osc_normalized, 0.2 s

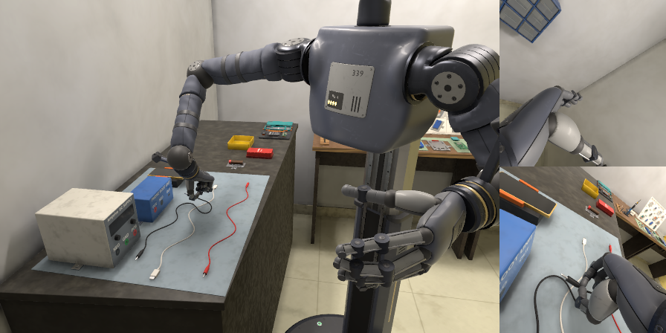R 322 -426 38, 3 -5 -100, -88 -47 0, 0, tips 17 38 107, 19 51 109, 6 46 61, -10 43 55, -22 43 50. L 487 306 378, 60 -80 -5, -78 -60 16, 96, tips 15 12 123, 21 -106 124, 4 -106 125, -13 -107 122, -28 -104 102. Base. Camera 792 524 603, -54 -74 -39, -80 60 -2

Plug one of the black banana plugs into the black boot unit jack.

[0.080, 0.111, -0.046, -0.001, 0.001, 0.240, 1.00, 0.000, 0.000, 0.000, 0.000, 0.000, 0.000, 0.000, 0.000, 0.007, 0.000, 0.000, 0.000, 0.000, 0.000, 0.000, 0.000, 0.000, 0.000, 0.000, 0.000, 0.000, -1.00, 0.000, 0.000, 0.000, 0.000, 0.000, 0.000, 0.000, 0.000, 0.000, 0.000, 0.000, 0.000, 0.000, 0.000, 0.000, 0.000, 0.000, 0.000]
